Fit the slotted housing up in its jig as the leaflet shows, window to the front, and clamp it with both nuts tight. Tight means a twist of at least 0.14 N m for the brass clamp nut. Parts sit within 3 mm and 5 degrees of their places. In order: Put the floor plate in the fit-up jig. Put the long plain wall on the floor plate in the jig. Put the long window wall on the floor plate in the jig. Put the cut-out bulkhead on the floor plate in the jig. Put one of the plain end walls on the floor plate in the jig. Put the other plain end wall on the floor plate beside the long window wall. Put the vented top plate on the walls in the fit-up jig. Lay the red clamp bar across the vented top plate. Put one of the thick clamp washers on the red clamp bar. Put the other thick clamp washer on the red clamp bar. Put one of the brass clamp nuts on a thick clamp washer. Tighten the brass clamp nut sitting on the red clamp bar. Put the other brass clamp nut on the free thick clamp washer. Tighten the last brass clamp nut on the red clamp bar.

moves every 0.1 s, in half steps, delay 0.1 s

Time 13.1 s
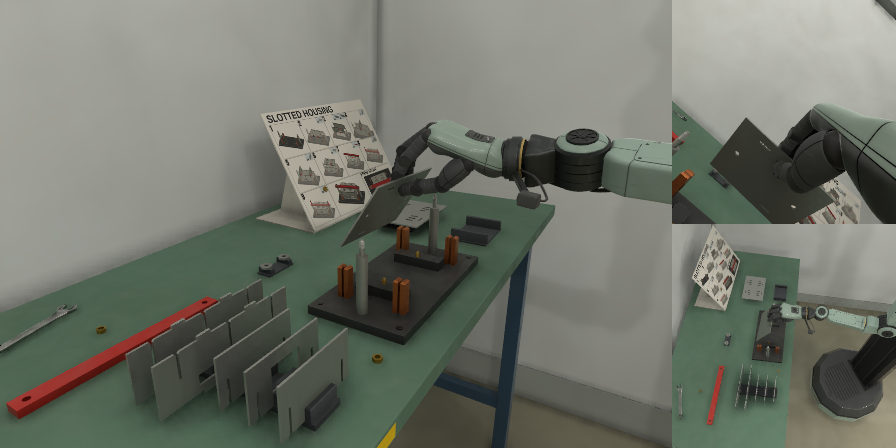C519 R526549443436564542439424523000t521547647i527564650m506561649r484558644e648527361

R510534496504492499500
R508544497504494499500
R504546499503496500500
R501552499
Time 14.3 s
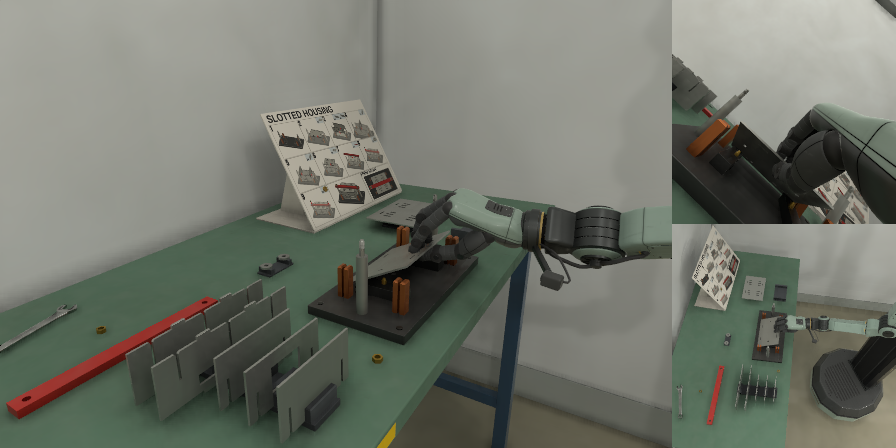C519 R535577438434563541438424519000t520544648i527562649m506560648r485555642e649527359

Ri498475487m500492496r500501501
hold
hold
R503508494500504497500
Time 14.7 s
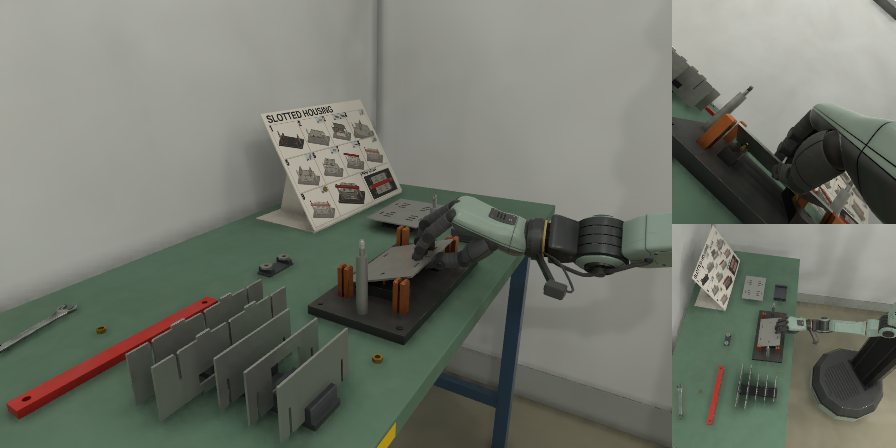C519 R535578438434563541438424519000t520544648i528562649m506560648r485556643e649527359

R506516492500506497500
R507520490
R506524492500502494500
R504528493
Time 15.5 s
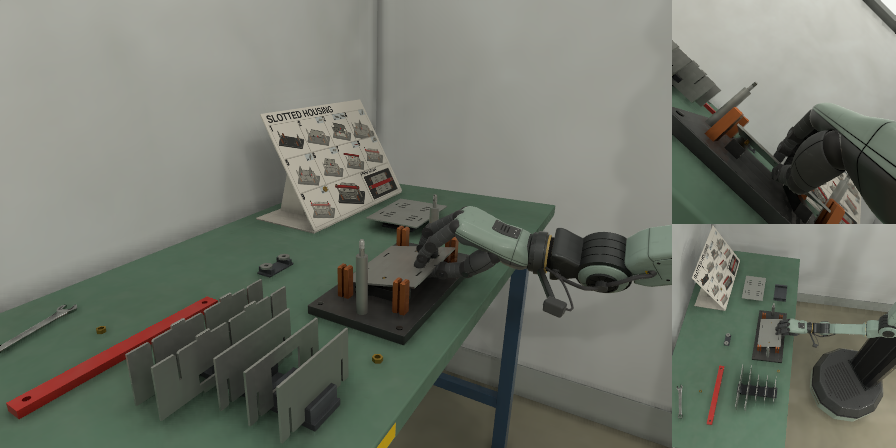C519 R537582437434561545441422519001t519542648i527563649m504562648r485556643e649527360

R501518496
R501518496
R500522494496504490500i499474486m502492496
R500526494496508490500
R501532493
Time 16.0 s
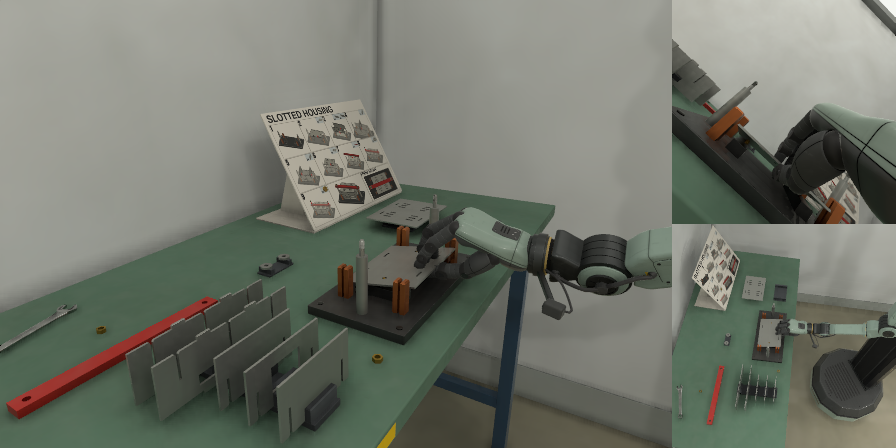C519 R537582437435560547442421521001t519542648i527563649m506563649r485556643e649527360

R501534493
Ri498474486m500489495
R500528494
hold
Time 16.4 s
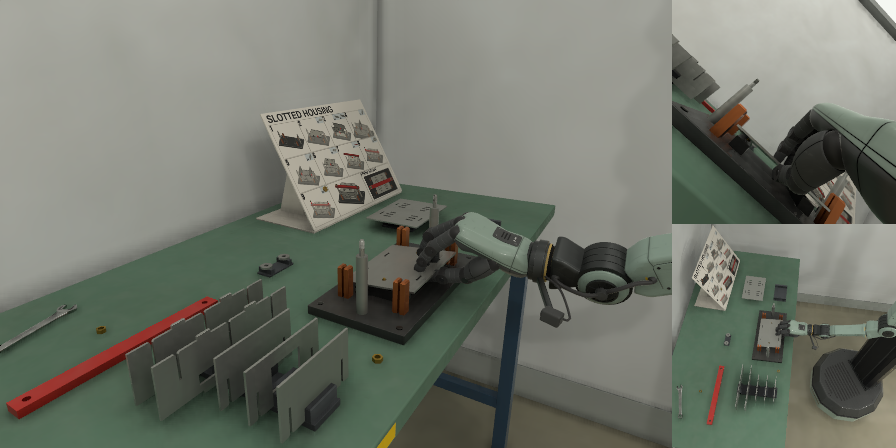C519 R537584437435559548443421521003t519541649i527564649m504563649r485556643e648527361

hold
R499524496t498528489i499480491m501492497
Rt499510497i500493497m501497499
Rt500500499i500501500m500501500
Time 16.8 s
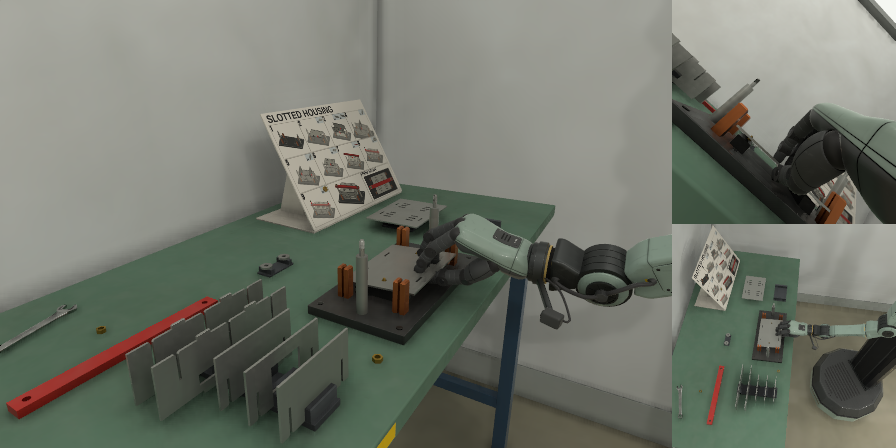C519 R537585437436560548442421521006t519540649i527565649m504564649r485556643e648527361

Rt500501500r500501500
Rt499500500r500502500
Rt500498500i500500499m500500499r500502500
R497514497496500493500t500496500i500501500m500502500r500503500
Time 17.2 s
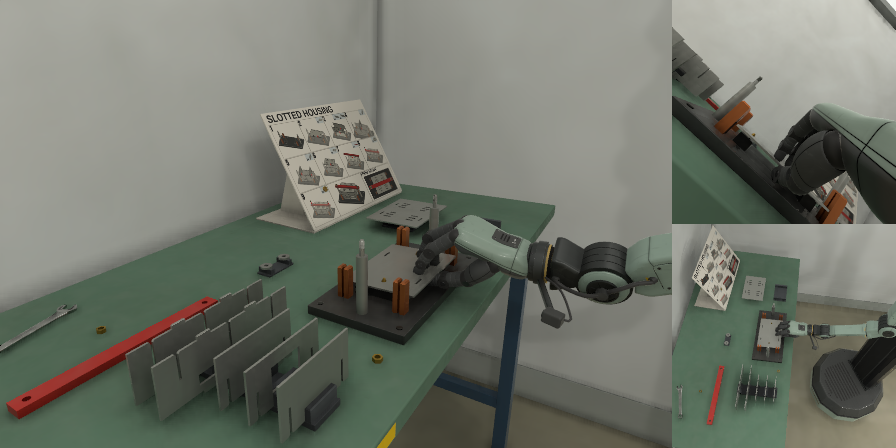C519 R537585436437562547440423522007t519541648i527568650m504566649r484558643e649527360

Rt500495500i500501500m500502500r500503500
R500514497t500493501
R510518490i501500499
R520522483t501491501i501499499
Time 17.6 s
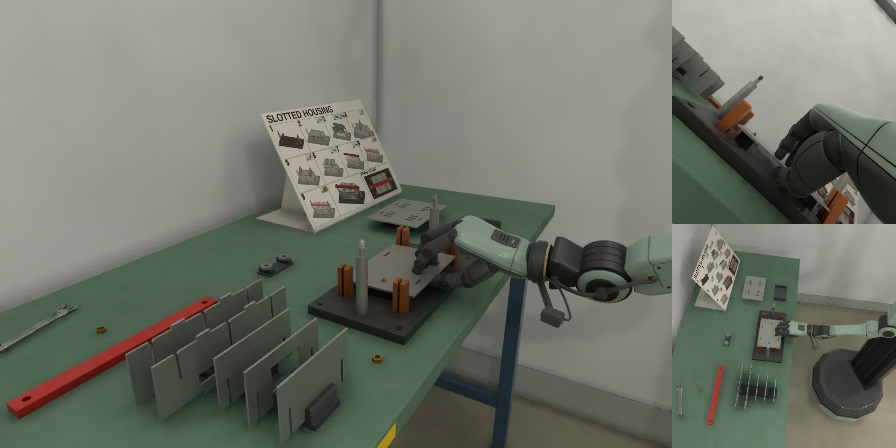C519 R537586436437563547440423522009t519542647i527571650m504569650r484561643e649527360

R530520479t501489502
R535514476t501492502i499498499m502499499r499505502
R531502477t501499501i499494498m502496498
R523488483i499496499m501497499
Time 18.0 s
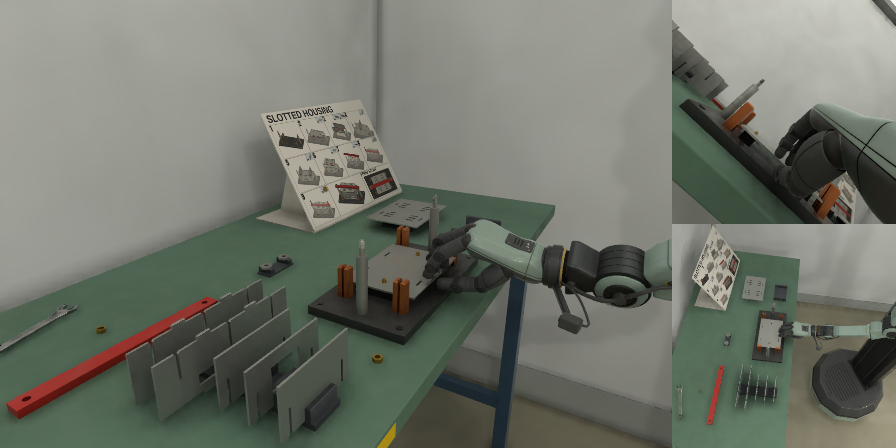C519 R543586432438564546439424523008t519544646i527572649m505570649r484565644e654527355

R514476489
R508470494t500502500m500502500r500506500
R506482497t500497502i500503501m500504501r500507501
hold
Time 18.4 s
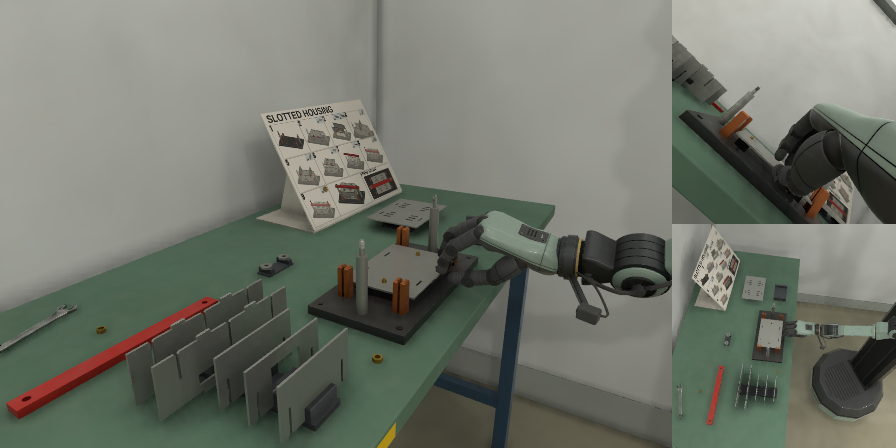C519 R546581430439564546438425523007t520543647i527569649m505570649r484570645e659526352

R500500500
hold
hold
hold
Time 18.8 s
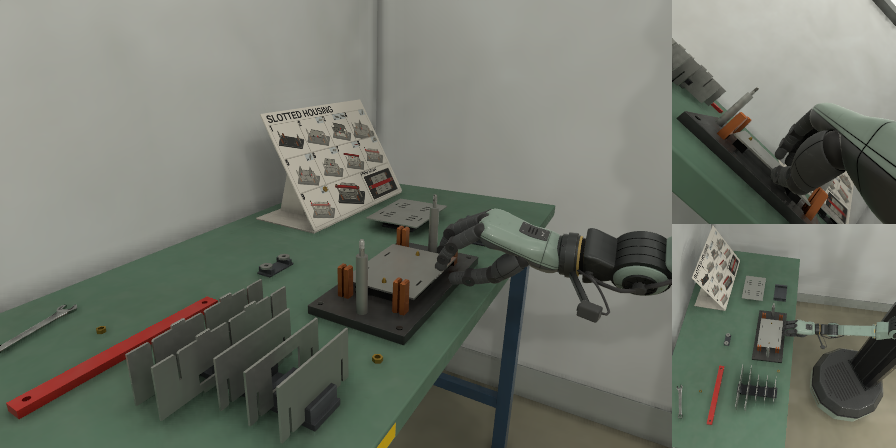C519 R546581430439564546438425523012t520540649i527571650m505571650r484572646e659526352

hold
R500502500
hold
hold
hold
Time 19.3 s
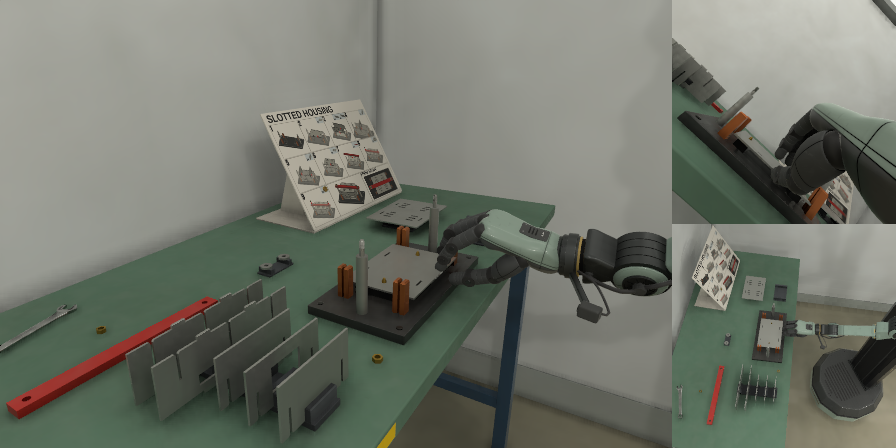C519 R546582430439564546438425523012t520540649i527571650m505571650r484572646e658526352

R496496496499496496500t500497500i500503500m500503500r500503500
R492492494496492493500
R492488494494492492500
R492490494494492492500
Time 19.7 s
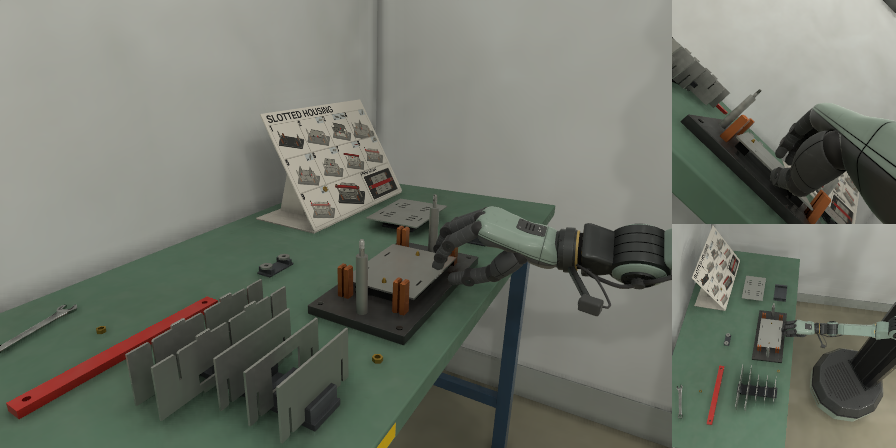C519 R544580429440568542434428522017t519538649i527574650m505574650r483575646e659526351

R492490494496492493500
R492490494496492493500
R490488493497492492500
R487486493497492492500
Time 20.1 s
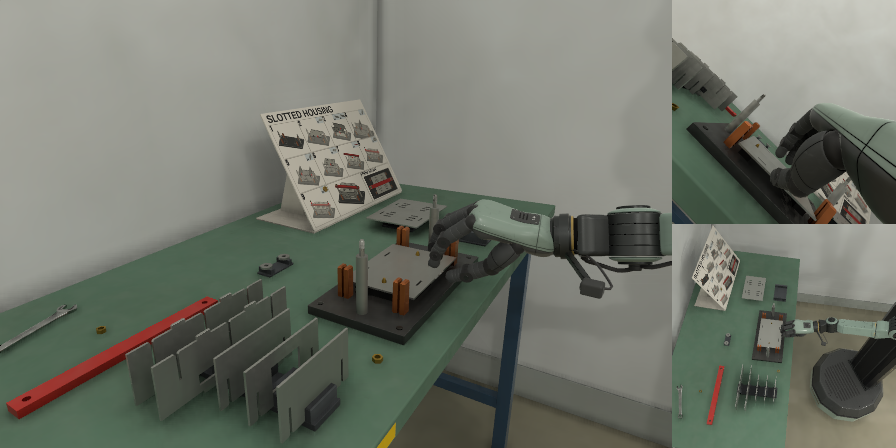C519 R542578427442573535428434519018t519537649i527574650m505574650r483575646e658526351

R486486492496494490500
R484484490496494490500
R483484489497492492500
R482482487496492490500
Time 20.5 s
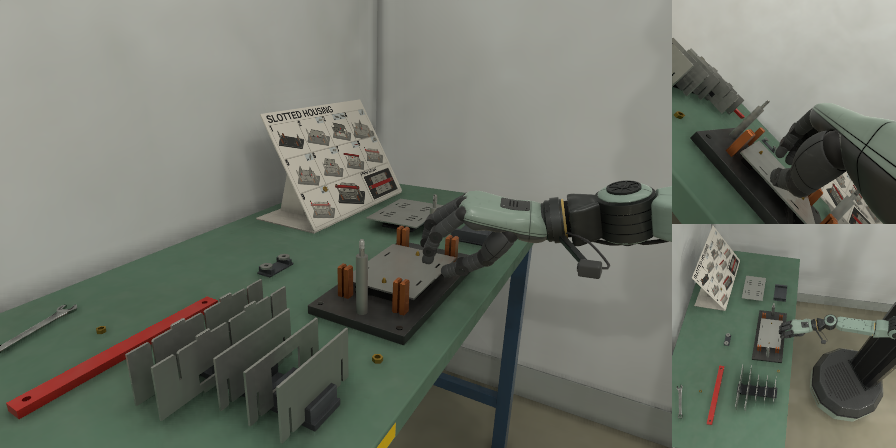C519 R539575425445578531423439517018t519537649i527574650m505574650r483575646e658526352

R480478486494492489500
R479476484494490486500
R473474482494488483500
R469470477496486482500
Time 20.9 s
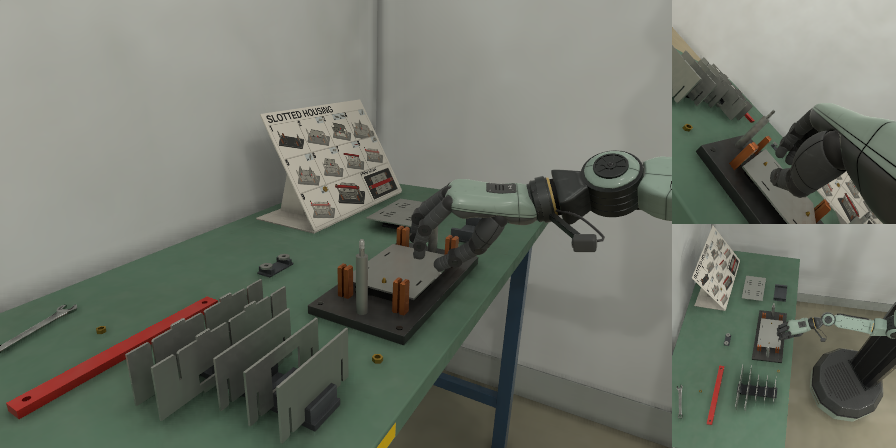C519 R533569421453585523415449513018t519537649i527574650m505574650r483575646e655527355

R466466477496486479500
R465466476494488480500
R465466476496494484500
R465468476497498489500
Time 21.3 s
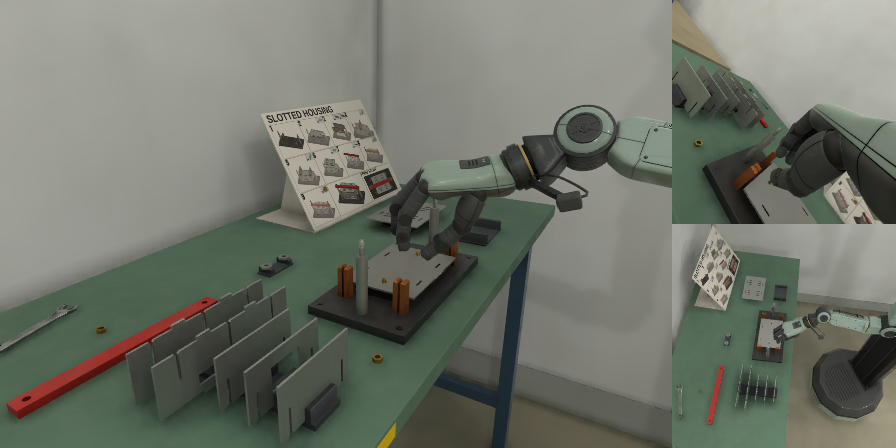C519 R526563415464591518408462508018t519537649i527574650m505574650r483575646e648527361

R465468476499498490500
R463468475499498490500
R460472475497500489500
R459474476497500489500
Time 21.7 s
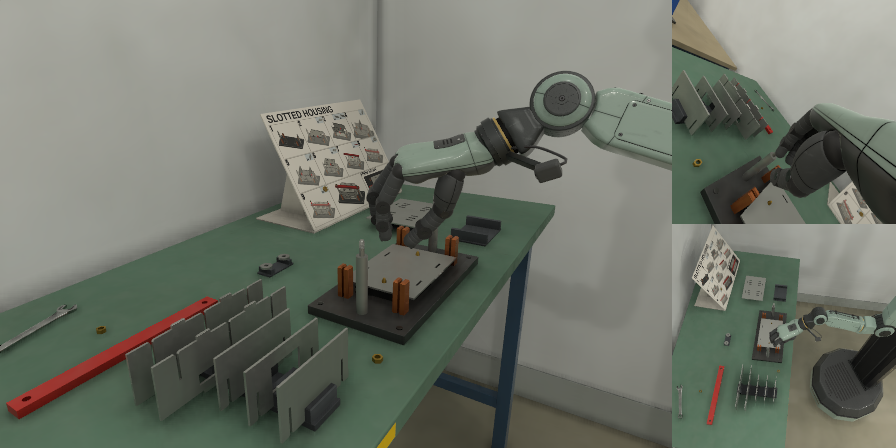C519 R518556410471594517405470508018t519537649i527574650m505574650r483575646e641527365

R459472479499500490500
R459472479497500492500
R458476477496500490500
R456478479497500489500
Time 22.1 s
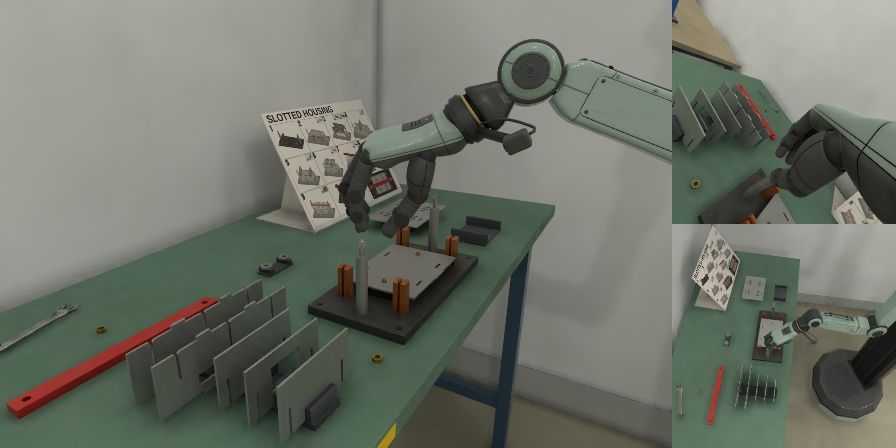C519 R510551406478596515403476509018t519537649i527574650m505574650r483575646e630526369

R455478480499500490500
R455478480499500490500
R455482480497500489500
R452482483496500490500
